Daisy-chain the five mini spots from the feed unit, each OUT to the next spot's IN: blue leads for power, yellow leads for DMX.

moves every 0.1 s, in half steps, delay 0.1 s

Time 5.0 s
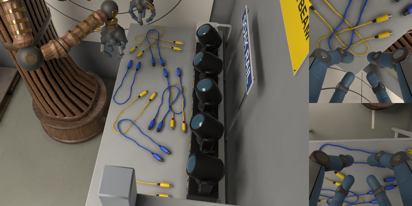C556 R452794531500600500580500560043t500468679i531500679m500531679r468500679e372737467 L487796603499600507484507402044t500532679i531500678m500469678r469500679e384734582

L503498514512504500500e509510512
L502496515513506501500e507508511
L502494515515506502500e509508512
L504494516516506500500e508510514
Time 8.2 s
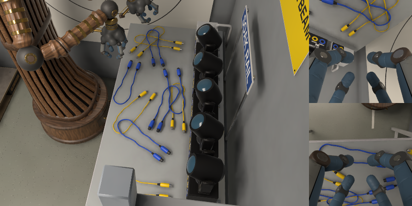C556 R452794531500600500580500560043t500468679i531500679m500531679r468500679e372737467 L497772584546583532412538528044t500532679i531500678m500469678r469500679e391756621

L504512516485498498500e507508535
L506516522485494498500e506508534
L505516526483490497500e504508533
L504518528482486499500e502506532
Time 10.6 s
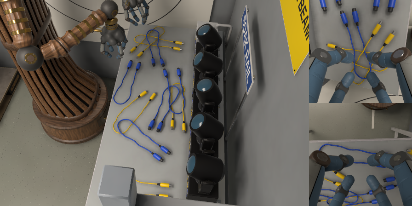C556 R452794531500600500580500560043t500468679i531500679m500531679r468500679e372737467 L483793596531593479423512437044t500532679i531500678m500469678r469500679e373764653

L492482482486498501500e494498490
L497474477487502499500
L501466475489508496500
L507466481495514492500
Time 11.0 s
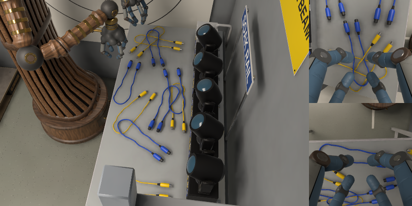C556 R452794531500600500580500560043t500468679i531500679m500531679r468500679e372736467 L483789591531590471423506436044t500532679i531500678m500469678r469500679e372764652

L511468486501520491500
R498498503 L513468489504524489500
L516468493508526486500
L514470497508526486500e534498513
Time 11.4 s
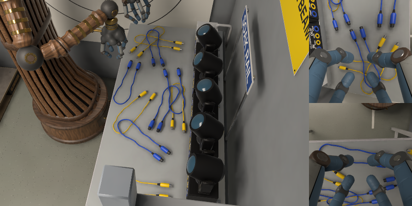C556 R452794531500600500580500560043t500468679i531500679m500531679r468500679e372737467 L486782587533588467415513449044t500532679i531500678m500469678r469500679e376764652

L512474500511528486500e534498520
L513472505515532483500e539496528
L512472507517538482500e542494532
L508478510519538483500e540494535
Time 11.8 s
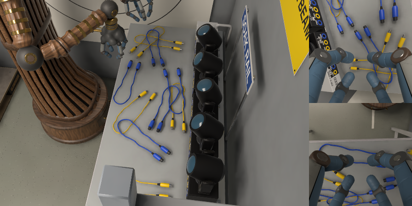C556 R452794531500600500580500560043t500468679i531500679m500531679r468500679e372737467 L488777586535588468409524466044t500532679i531500678m500469678r469500679e381763654

L503488511516530489500e531494530
L500492512515526490500e526494527
L499494513515524490500e524494530
L497498517514524492500e523494532
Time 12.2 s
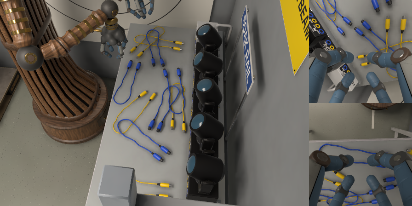C556 R452794531500600500580500560043t500468679i531500679m500531679r468500679e372737467 L490775589537588471407536493044t500532679i531500678m500469678r469500679e388762660

L496502519515524495500e522494534
L493504519515524495500e520494533
L492506521515522495500e517494534
L489508522515522495500e515494534
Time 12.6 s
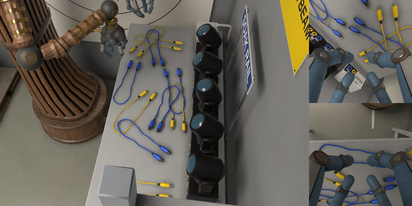C556 R452794531500600500580500560043t500468679i531500679m500531679r468500679e372737467 L489776592536590475410541514044t500532679i531500678m500469678r469500679e391761666

L487510522514522497500e513494533
L486512524515520498500e511492532
L486512524515520498500e511492532
L486514524514520499500
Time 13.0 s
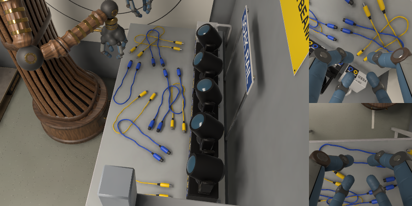C556 R452794531500600500580500560043t500468679i531500679m500531679r468500679e372737467 L487778597536591480415541534044t500532679i531500678m500469678r469500679e392760673

L483516525513518501500
L483516525512518500500
L481516524512518500500e500494523
L481516524511516502500e499496518
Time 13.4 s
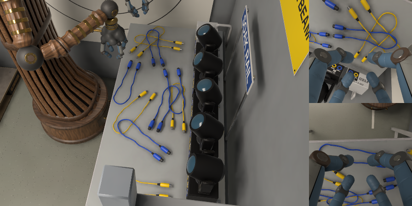C556 R452794531500600500580500560043t500468679i531500679m500531679r468500679e372737467 L484782602534593484421537550044t500532679i531500678m500469678r469500679e392759680

L481516524511514502500e499496518
L481516524511514502500e499496518
L496500502500500500500
hold
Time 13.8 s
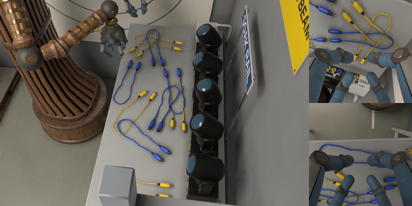C556 R452794531500600500580500560043t500468679i531500679m500531679r468500679e372737467 L482783604532594485424535555044t500532679i531500678m500469678r469500679e392758683

hold
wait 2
B501499500
B503494500
B507486500
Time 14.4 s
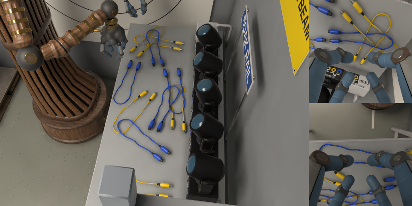C556 R452794531500600500580500560044t500468679i531500679m500531679r468500679e372737467 L482784604532594486424535555044t500532679i531500678m500469678r469500679e392758683

B511477501
B515468502
B518461502
B522455501
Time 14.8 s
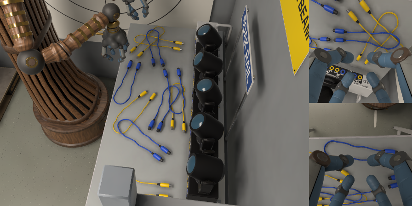C556 R455794523500600499580501560044t500468679i532500679m500531679r468500679e376737457 L485784595532593485424535555044t500532679i531500678m500469678r469500679e395758673

B524450502
B526447503
B527444503
B529441502
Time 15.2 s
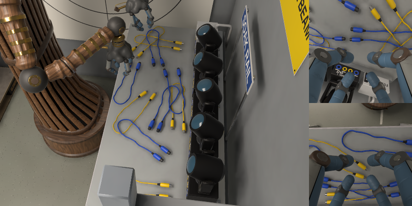C556 R463794500500600500579500561044t500468679i532500679m500531679r468500679e384737434 L492784572532594486423535554044t500532679i531500678m500469678r469500679e402758650

B529440502
B529441503
B528443503
B526445502
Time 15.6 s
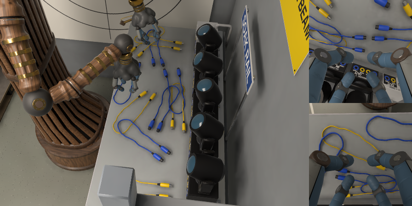C556 R473794473500600500579500561044t500468679i532500679m500531679r468500679e394737407 L502784545532594486423535554044t500532679i531500678m500469678r469500679e410758623

B524449502
B522454502
B519460502
B516467501
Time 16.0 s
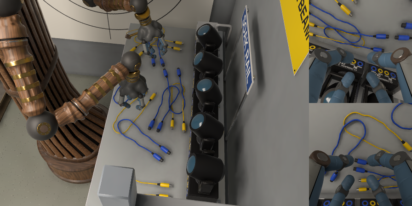C556 R482794449500600500579500562044t500468679i532500679m500531679r468500679e403737383 L510784522533594487423535553044t500532679i531500678m500469678r469500679e418758599

B513475501
B509483501
B504491501
hold
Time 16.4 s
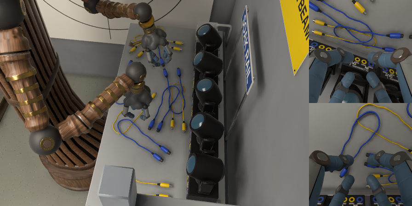C556 R486794437500600500578500562044t500468679i532500679m500531679r468500679e408737371 L514784510533594487422534553044t500532679i531500678m500469678r469500679e422758587

hold
hold
hold
hold
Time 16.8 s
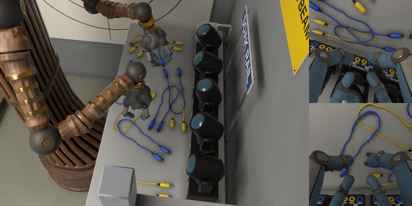C556 R486794438500600500578500562044t500468679i532500679m500531679r468500679e408737370 L514783511533593486422535553044t500532679i531500678m500469678r469500679e422758587

hold
hold
hold
hold
